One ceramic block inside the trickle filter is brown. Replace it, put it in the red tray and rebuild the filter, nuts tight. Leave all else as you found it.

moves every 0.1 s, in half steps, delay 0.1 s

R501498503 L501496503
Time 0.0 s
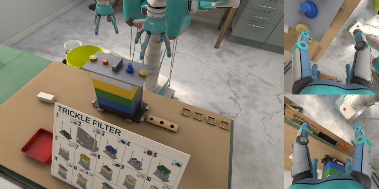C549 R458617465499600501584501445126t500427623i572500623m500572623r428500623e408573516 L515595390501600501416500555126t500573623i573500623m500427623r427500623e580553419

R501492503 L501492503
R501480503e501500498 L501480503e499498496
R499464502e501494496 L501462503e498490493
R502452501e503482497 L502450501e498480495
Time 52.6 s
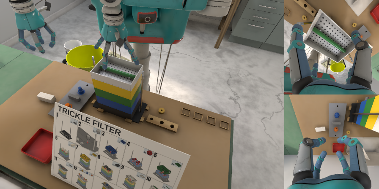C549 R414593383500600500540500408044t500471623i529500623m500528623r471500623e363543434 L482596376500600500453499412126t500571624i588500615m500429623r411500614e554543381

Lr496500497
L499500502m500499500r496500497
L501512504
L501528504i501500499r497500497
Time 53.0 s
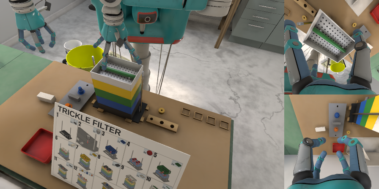C549 R414593383500600500540500408044t500471623i529500623m500528623r471500623e363543434 L482596376500600499453499412126t500572624i595500609m500428623r407500611e554544381

L501538503
L501542503
L499544502
L499542502
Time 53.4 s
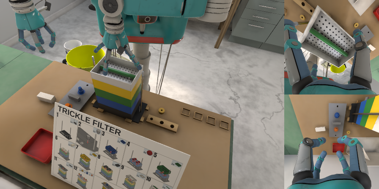C549 R414593383500600500540500408044t500471623i529500623m500528623r471500623e363543434 L482605377500600499453500412126t500572624i596500608m500427623r404500609e554549380

L500532500
L499522502
L499510502
L501502503
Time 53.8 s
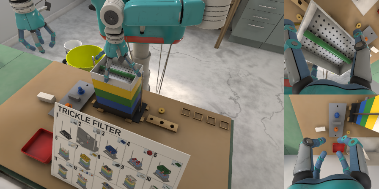C549 R414593383500600500540500408044t500471623i529500623m500528623r471500623e363543434 L482612377500600500453500412126t500572624i596500608m500427623r404500608e554552380

hold
hold
Lt500496500m500504500
Lt500488500m500512500
Lm500512500
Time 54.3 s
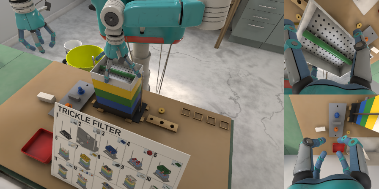C549 R414593383500600500540500408044t500471623i529500623m500528623r471500623e363543434 L482612377500600500453499412126t500570624i596500608m500430623r404500608e554552380

Lt500495500m500503500
Lt500492503i498500502m500516504r502500502
Lt500479504i495500504m500536503r505500504
L499494502t500469502m500549498
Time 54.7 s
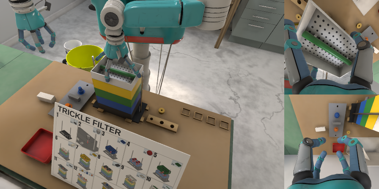C549 R414593383500600500540500408044t500471623i529500623m500528623r471500623e363543434 L482613377500600499453499412117t500565624i596500609m500435623r404500609e554552380

L499480502t500468502i495500504m500548498r505500504
L499460502t500466499i495500504m500549495r505500504
L501432503i495500504r505500504
L504412501i495500504r505500504
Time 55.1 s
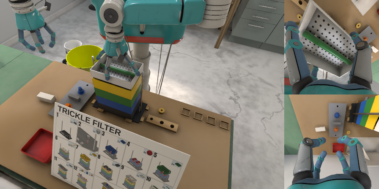C549 R414593383500600500540500408044t500471623i529500623m500528623r471500623e363543434 L482607377500600500453500412114t500564624i592500612m500436624r409500613e555548380

L515400495r506500504
L532404488
L562434476
L588466462
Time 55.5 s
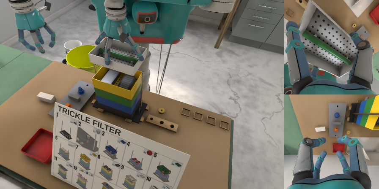C549 R414593383500600500540500408044t500471623i529500623m500528623r471500623e363543434 L487587375500600499453499412114t500564624i592500612m500436624r410500613e561538381

L602482454
L604488455
L601494456
L600500458
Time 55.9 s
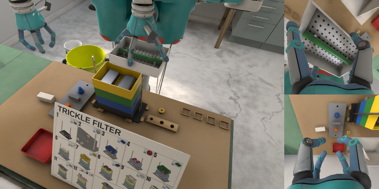C549 R414593383500600500540500408044t500471623i529500623m500528623r471500623e363543434 L509584365499600500453499412114t500564624i592500612m500436624r410500613e582539380

L600512458
L599526457
L593542460
L586554461
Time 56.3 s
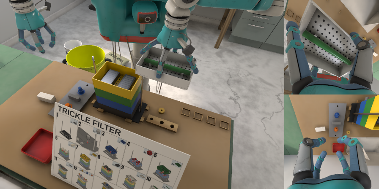C549 R414593383500600500540500408044t500471623i529500623m500528623r471500623e363543434 L530589355499600500453500412114t500564624i592500612m500436624r410500613e599544383

L578564467
L573574469501500498500
L568580471
L566582471
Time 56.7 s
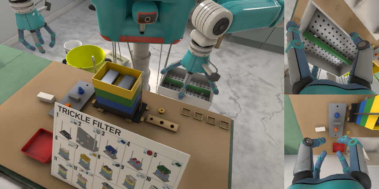C549 R414593383500600500540500408044t500471623i529500623m500528623r471500623e363543434 L547605347500600500453500412114t500564624i592500612m500436624r410500613e610553386

L566582471
L563582472
L563582472
L565582473
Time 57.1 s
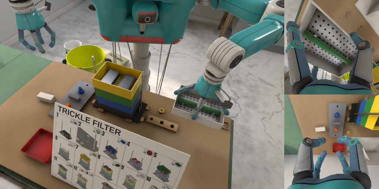C549 R414593383500600500540500408044t500471623i529500623m500528623r471500623e363543434 L561624341500600501453501412114t500564624i592500612m500436624r410500613e616563388

L565582473
L561582473
L548586479
L533588486
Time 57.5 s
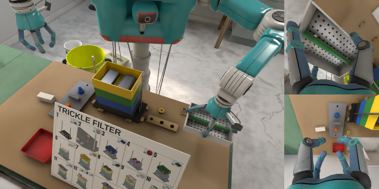C549 R414593383500600500540500408044t500471623i529500623m500528623r471500623e363543434 L575643335500600501453500412114t500564624i592500612m500436624r410500613e618572390

L515580495
L504568499
L499550502
L499532502
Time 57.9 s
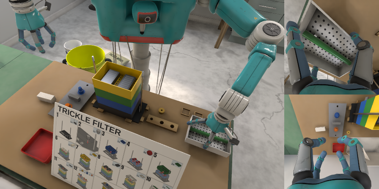C549 R414593383500600500540500408044t500471623i529500623m500528623r471500623e363543434 L578658333500600501453500412114t500564624i592500612m500436624r410500613e615580390

L500512500
hold
L499496502
hold
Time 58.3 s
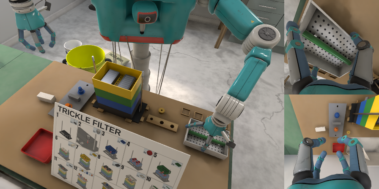C549 R414593383500600500540500408044t500471623i529500623m500528623r471500623e363543434 L578663333500600500453500412115t500564624i593500612m500435624r409500613e614582390

L499498502t500475501i496500503m500538499r504500503
Lt500491501i499500501m500513502r501500501
Lt500501500i499500500m500499500r501500500
Lt500502500i499500500m500498500r501500500
Lt500503500m500497500
Lt500503500i501500500m500497501r501500501
Lt500507500i502500499m500496500r498500499
Lt500505500i502500499r497500498
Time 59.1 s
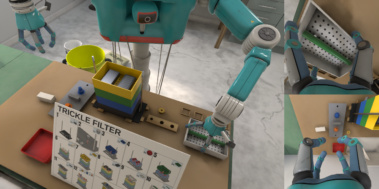C549 R414593383500600500540500408044t500471623i529500623m500528623r471500623e363543434 L578663333500600500453500412125t500569623i594500611m500430624r409500612e614582390

Li501500499m500498499r496500497
Li501500499
L501494503
L501482503i503500497r499500499
L500464500m500499500r499500499
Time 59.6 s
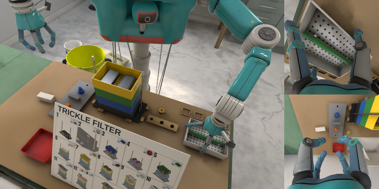C549 R414593383500600500540500408044t500471623i529500623m500528623r471500623e363543434 L578663334500600500453500412126t500573623i594500610m500428623r405500609e615582390

L496440501
L488422504
L468416507
L445416510
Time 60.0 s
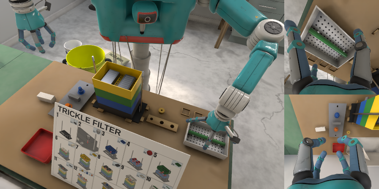C549 R414593383500600500540500408044t500471623i529500623m500528623r471500623e363543434 L576650334500600500453500412126t500573623i594500610m500427623r404500609e617574390

L429420513
L422426516
L422428516
L422428516
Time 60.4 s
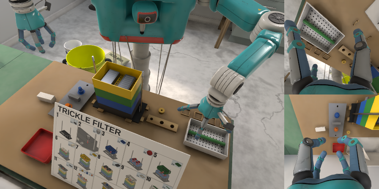C549 R414593383500600500540500408044t500471623i529500623m500528623r471500623e363543434 L561633336500600500453500412126t500573623i594500610m500427623r404500609e611567386

L420428516
L420430516
L422430514
L422428516
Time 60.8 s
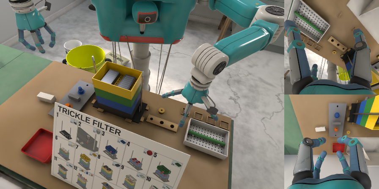C549 R414593383500600500540500408044t500471623i529500623m500528623r471500623e363543434 L543618339500600500453500412126t500573623i595500610m500427623r404500609e601560381

L421430518
L418434521
L416440527
L414448532
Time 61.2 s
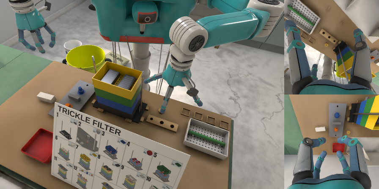C549 R414593383500600500540500408044t500471623i529500623m500528623r471500623e363543434 L528605343500600500453500412126t500573623i595500610m500427623r404500609e591554379

L410458542
L411470551
L415484558
L417498564
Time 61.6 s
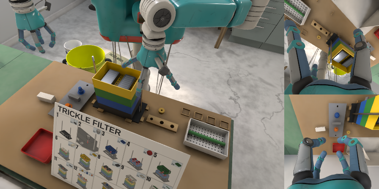C549 R414593383500600500540500408044t500471623i529500623m500528623r471500623e363543434 L509597351501600500453500412126t500573623i595500610m500427623r404500609e576549378

L422512567
L426520569
L434528570
L444530565
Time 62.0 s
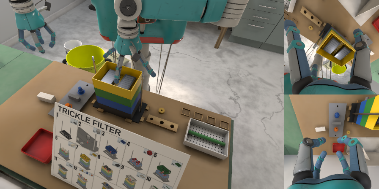C549 R414593383500600500540500408044t500471623i529500623m500528623r471500623e363543434 L490600367501600500453500412126t500573623i595500610m500427623r404500609e560550379

L458524551
L473516533
L488506517
hold
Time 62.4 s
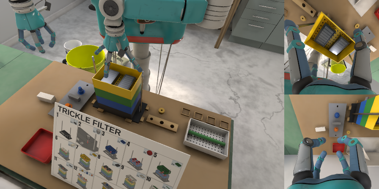C549 R414593383500600500540500408044t500471623i529500623m500528623r471500623e363543434 L482605377501600500453500412126t500573623i595500610m500427623r404500609e554551380

hold
hold
hold
L500498500
hold
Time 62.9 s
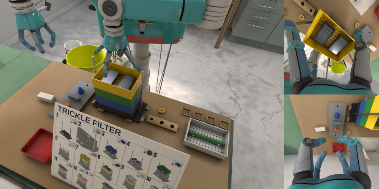C549 R414593383500600500540500408044t500471623i529500623m500528623r471500623e363543434 L482605377500600500453500412126t500573623i595500609m500427623r404500609e554551380

hold
L502498501
hold
hold
L501514504
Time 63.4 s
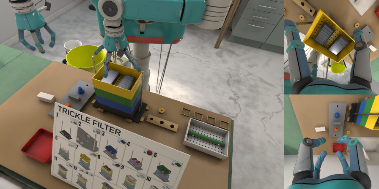C549 R414593383500600500540500408044t500471623i529500623m500528623r471500623e363543434 L482605376500600500453500412126t500573623i595500609m500427623r404500609e554552380

L501530504499500502500
L501540504
L499542502
L499544502
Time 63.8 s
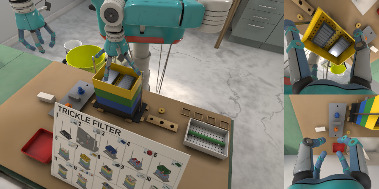C549 R414593383500600500540500408044t500471623i529500623m500528623r471500623e363543434 L482612377500600500453500412126t500573623i596500609m500427623r404500609e555556379

L500542500
L502532501i501500499
L499522502
L499510502
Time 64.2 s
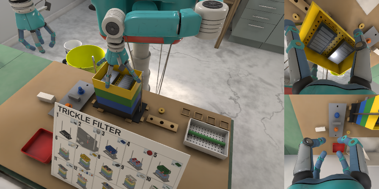C549 R414593383500600500540500408044t500471623i529500623m500528623r471500623e363543434 L482621377500600500453500412126t500573623i595500609m500427623r404500609e555560379

hold
hold
Lt500495500i501500499m500504500
Lt500488500m500512500
hold
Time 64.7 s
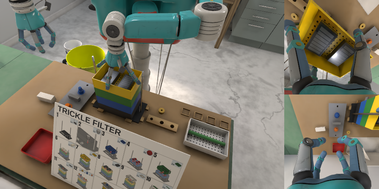C549 R414593383500600500540500408044t500471623i529500623m500528623r471500623e363543434 L482622377500600500453500412126t500570624i595500610m500430624r404500609e555561379

Lt500494500m500503500
Lt500491503i500500499m500515504r502500502
Lt500478504i498500502m500535503r505500504
L501494503t500468502i495500504m500549498
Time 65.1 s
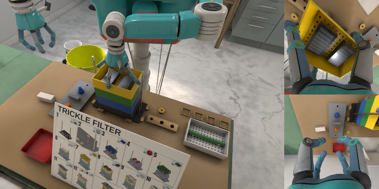C549 R414593383500600500540500408044t500471623i529500623m500528623r471500623e363543434 L482622377500600500453500412117t500565624i594500611m500435624r405500609e555561379

L499484502i494500505m500548498r505500504
L499470502t500466499i494500505m500549495r505500504
L499454502r505500504
L501440503i493500505m500550495r505500504
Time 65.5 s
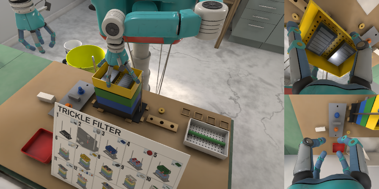C549 R414593383500600500540500408044t500471623i529500623m500528623r471500623e363543434 L482618377500600500453500412114t500564624i592500612m500436624r409500613e555558379

L501436503r505500504
L499436502
L499438502i495500504
L499436502r506500505
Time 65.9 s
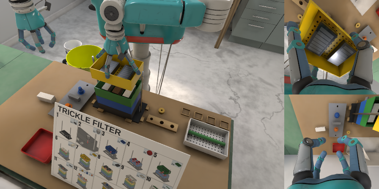C549 R414593383500600500540500408044t500471623i529500623m500528623r471500623e363543434 L482605377500600500453499412114t500564624i592500612m500436624r409500613e555551380

L501436503
L501440503i493500505
L501450503
L499462502
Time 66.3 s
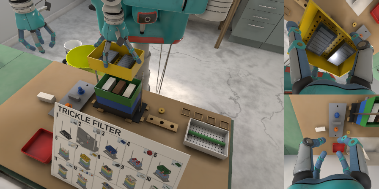C549 R414593383500600500540500408044t500471623i529500623m500528623r471500623e363543434 L482593377499600500453500412114t500564624i592500612m500436624r409500613e555544381

L499476502i495500504
hold
hold
Li493500505r506500504
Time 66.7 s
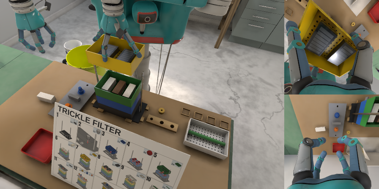C549 R414593383500600500540500408044t500471623i529500623m500528623r471500623e363543434 L482589377500600500453500412114t500564624i593500612m500436624r409500613e554543382

R504498501t500496500i504500500m500504500r496500500 L501494503
R519498501t500495500i505500500m500505500r495500500e505496485 L506480502
R539498499 L515466501i495500504
R565496496m500503500 L544470497
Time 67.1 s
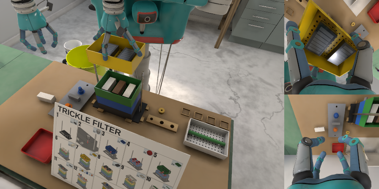C549 R418593383500600500540500408052t500467623i533500623m500532623r468500623e364543431 L483586377500600500453499412114t500564624i593500612m500436624r410500614e556541382

R585498495 L574482495
R601498492 L594494492i493500505
R605498491 L601500492
R603498493 L600502494
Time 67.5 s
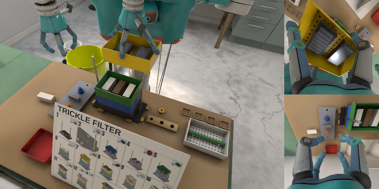C549 R436593381500600500540500408054t500467623i533500623m500534623r467500623e370545417 L499585375499600500453499412114t500564624i593500612m500436624r410500614e568540380

R602502495501502498500e571500417 L599502496
R602510495e577502424 L600502494
R600520494 L600502494
R596532494 L598502493
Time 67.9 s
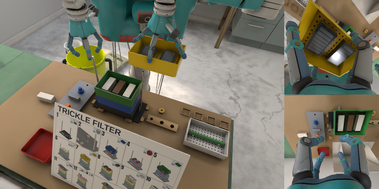C549 R461596378500600500539500408054t500467623i534500623m500534623r467500623e390547394 L524586373499600500453499412114t500564624i593500612m500436624r410500614e595544382

R589540494 L598502493
R585552495 L600502494
R576562496 L599502496
R548572498 L591502495499500497500
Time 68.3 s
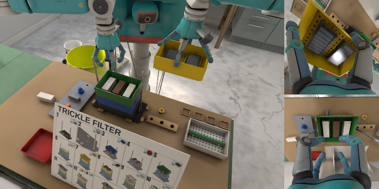C549 R479608377499600500540500408054t500467623i534500623m500534623r467500623e407554383 L546588371499600500453500412114t500564624i593500612m500436624r410500614e615546390

R522576499 L582500496
R506562502 L561498497
R501540503 L541498498
R499518502 L519498501
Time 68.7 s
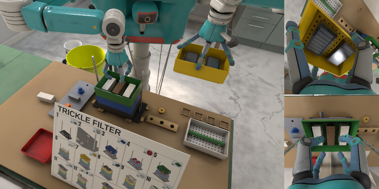C549 R482621377500600500540500408054t500467623i534500623m500534623r467500623e410562382 L560588370500600500453500412114t500564624i593500612m500436624r410500614e626547397

hold
hold
L499494502
hold
hold
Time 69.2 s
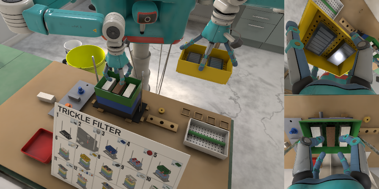C549 R482622377500600500540500408054t500467623i534500623m500534623r467500623e410563382 L560588370500600500453500412114t500564624i593500612m500436624r410500614e626547398

hold
L499494504
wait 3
R497512501500498500500
R496526501
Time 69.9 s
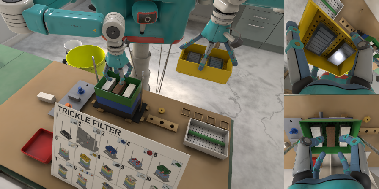C549 R482622377500600500540500408054t500467623i534500623m500534623r467500623e410563382 L560588370500600500453500412114t500564624i593500612m500436624r410500614e626547398

R497536501
R499540502
R499540502
R499538502
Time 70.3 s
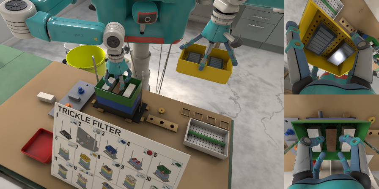C549 R481632376500600500541500409054t500467623i534500623m500534623r467500623e410569382 L560588370500600500453500412114t500564624i593500612m500436624r410500614e626547398

R499530504
R501520503
hold
R499500502
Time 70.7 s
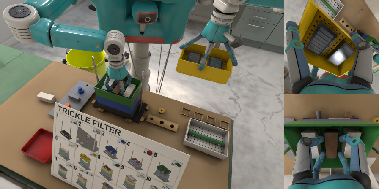C549 R482637377500600500541500409054t500467623i534500623m500534623r467500623e410572382 L560588370500600500453500412114t500564624i593500612m500436624r410500614e626547398

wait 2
Rt500504500i495500500m500495500r505500500
Ri494500500
Rt500505500m500495500r505500500
Rt500505500i494500500m500495500r506500500
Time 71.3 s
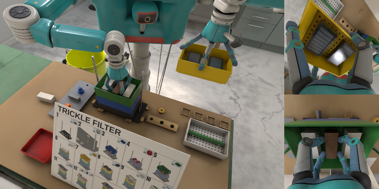C549 R481637377500600500541500409045t500471623i529500624m500529624r471500624e410572383 L560588370500600500453500412114t500564624i593500612m500436624r410500614e626547398

Rt500501500i498500499m500497499r501500499
Rt500504498i492500497m500493497r508500497
Rt500508497i486500495m500486495r514500495
Rt500512496i482500493m500483494r518500493
R499494502r517500494
R499480502
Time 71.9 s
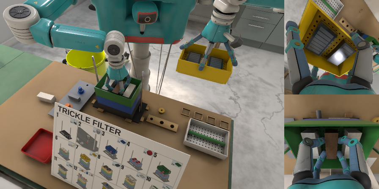C549 R481637377500600500541500409041t500472623i527500623m500527622r472500623e410572383 L560588370500600500453500412114t500564624i593500612m500436624r410500614e626547398

R501462503
R501436503e501456496
R497412501e496446499
R483402489e481440506
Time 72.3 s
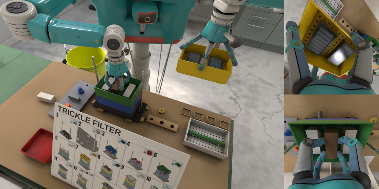C549 R481627377500600500541500409041t500472623i527500623m500527622r473500623e409564382 L560588370500600500453500412114t500564624i593500612m500436624r410500614e626547398

R466404477e470444512 Le500500500
R446416461 Li495500504m500549495
R433428450
R426436445
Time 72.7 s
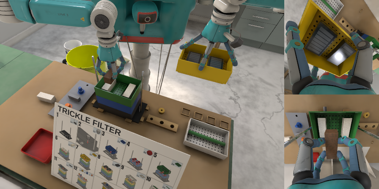C549 R473609370500600500540500408041t500473623i527500623m500527622r473500623e400554387 L560588370500600500453500412114t500564624i593500611m500436624r410500614e626547398

R424438445500498500500
R422438444
R422442444
R421452442
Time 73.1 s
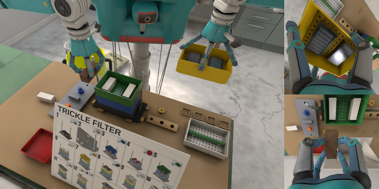C549 R456596357500600500541500409041t500473623i527500623m500527622r473500623e392548393 L560588370500600500453500412114t500564624i593500612m500436624r410500614e626547398

R418466438
R416490438
R416516438
R422544444
